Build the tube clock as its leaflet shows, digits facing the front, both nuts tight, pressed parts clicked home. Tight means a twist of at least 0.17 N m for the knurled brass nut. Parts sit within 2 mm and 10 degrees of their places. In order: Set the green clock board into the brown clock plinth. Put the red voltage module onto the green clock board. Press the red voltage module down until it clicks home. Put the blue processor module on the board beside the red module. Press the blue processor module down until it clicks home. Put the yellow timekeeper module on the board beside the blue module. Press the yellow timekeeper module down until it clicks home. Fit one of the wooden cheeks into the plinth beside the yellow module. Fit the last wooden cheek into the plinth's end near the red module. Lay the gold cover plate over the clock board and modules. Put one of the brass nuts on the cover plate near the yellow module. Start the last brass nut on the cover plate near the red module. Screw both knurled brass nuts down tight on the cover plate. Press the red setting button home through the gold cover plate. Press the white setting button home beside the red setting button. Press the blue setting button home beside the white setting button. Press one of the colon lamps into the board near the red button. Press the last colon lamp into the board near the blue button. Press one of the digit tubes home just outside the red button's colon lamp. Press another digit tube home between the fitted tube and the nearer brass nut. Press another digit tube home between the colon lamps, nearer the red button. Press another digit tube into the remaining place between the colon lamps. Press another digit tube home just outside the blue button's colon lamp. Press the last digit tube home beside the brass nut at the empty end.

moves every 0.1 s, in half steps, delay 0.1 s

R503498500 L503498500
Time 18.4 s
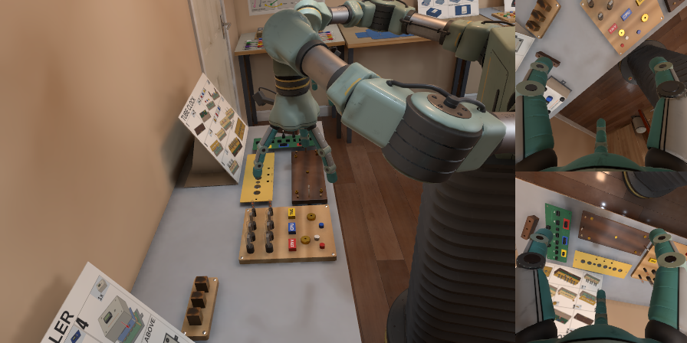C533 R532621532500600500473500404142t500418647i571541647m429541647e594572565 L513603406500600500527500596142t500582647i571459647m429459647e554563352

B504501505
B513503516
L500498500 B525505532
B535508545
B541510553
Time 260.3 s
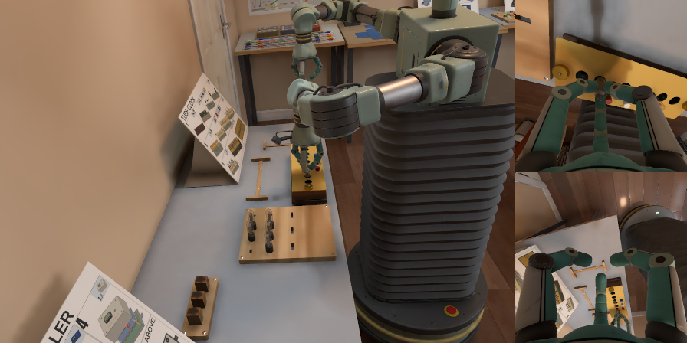C533 R534636612500600500568500426030t500477632i520511633m480511633e583584662 L524664498500600500430499572012t500513646i513493646m489492646e536589430

Lt500502500i501499500m499499500
Lt500502499i501499499m498499499
hold
hold
hold
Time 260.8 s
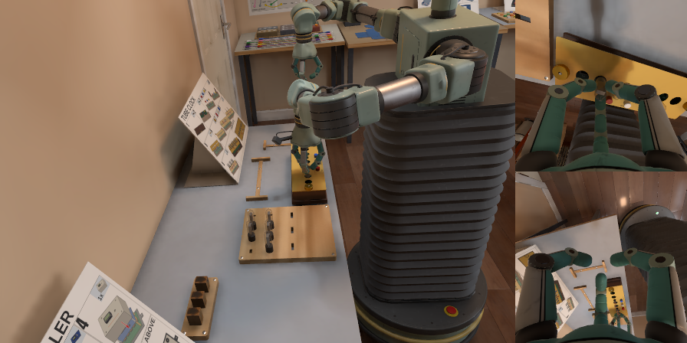C533 R535636612500600500568500426030t500477632i520511633m480511633e583584663 L524665498500600500430499572017t500516645i515491645m486491645e536590430

L501496498
L501482498
L501466498
L500458497
L497460490500498500500
L481462469500492500500t500501501i501500501m499500501
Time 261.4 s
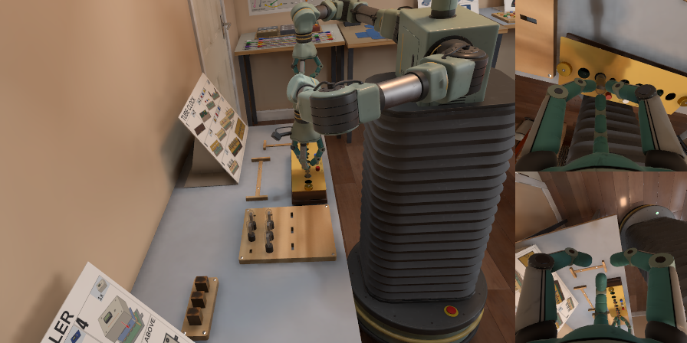C533 R535636612500600500568500426030t500477632i520511633m480511633e583584663 L524659497500600500430499571017t500516645i515491645m486491645e536586429

L461462442500486500500t500503501i502499501m497499501
L439468411500478500500t500504501i503499501m497499501
L424476393500476500500t500504501i503499501m497499501
L420488382498472499500i502499501
L417494380500472500500i502499501m498499501
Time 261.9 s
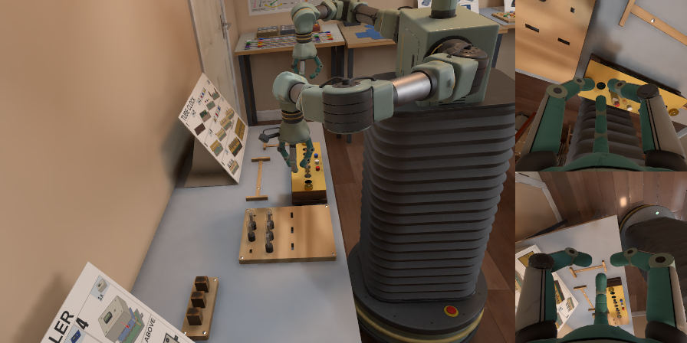C533 R535636612500600500568500426030t500477632i520511633m480511633e583584663 L511654481500600500421500561025t500520646i518490646m483490646e543582419

L417500380500472500500t500501500
L415502382500472500500t500502500i501499500m498499500
L415506382499472502500i501499500
L417508383499472502500i501499500
L419512384499472502500
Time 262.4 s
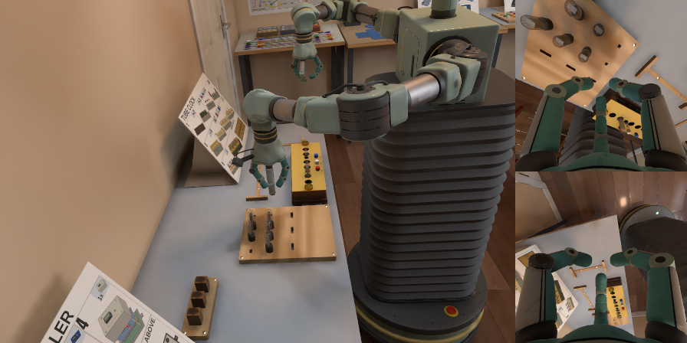C533 R535636612500600500568500426030t500477632i520511633m480511633e583584663 L493655457500600501410500544029t500522646i519489647m481489647e547583413

L424516390499474502500
L440518412499480502500
L459520438499486502500
L479514468
L492506487
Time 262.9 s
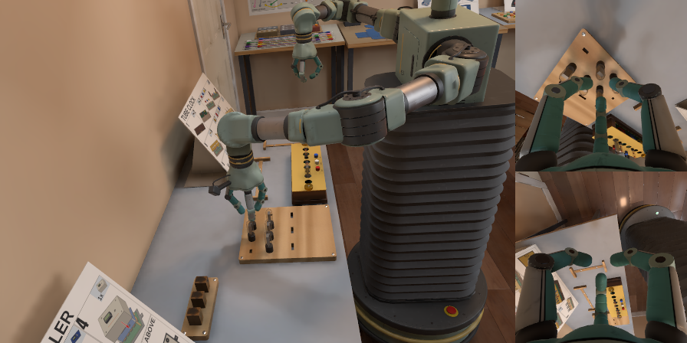C533 R535636612500600500568500426030t500477632i520511633m480511633e583584663 L480659440500600500405500531029t500523646i520489647m481489647e546587415

L500500497
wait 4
L503498502
hold
hold
hold
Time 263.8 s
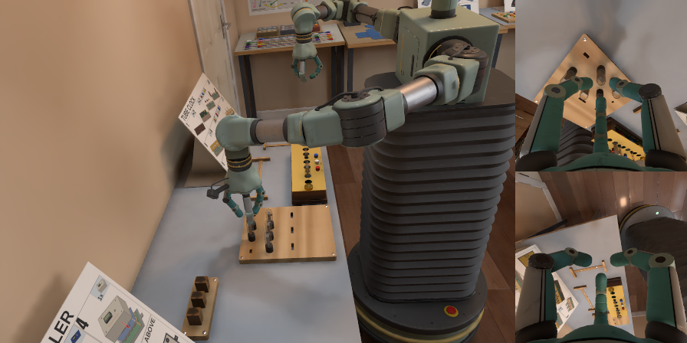C533 R535636612500600500568500426030t500477632i520511633m480511633e583584663 L480659440500600500405500531029t500523646i520489647m481489647e546587415

L502508501
L503520500500498500500
L503534500
L501540498
L500536500
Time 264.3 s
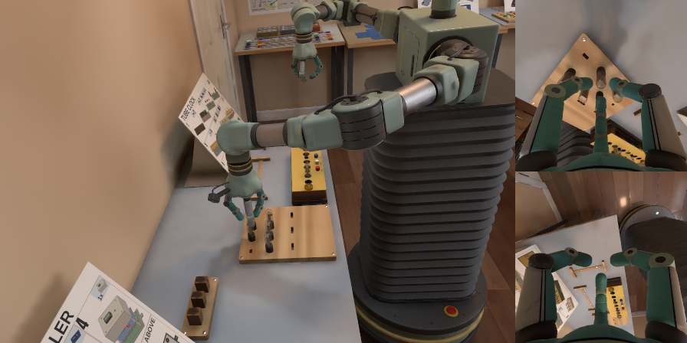C533 R535636612500600500568500426030t500477632i520511633m480511633e583584663 L480664440500600500405500530029t500523646i520489647m481489647e545590415

L503528500
L503516500500500500500
hold
L503500500
Lt500496500i496502500m503502500
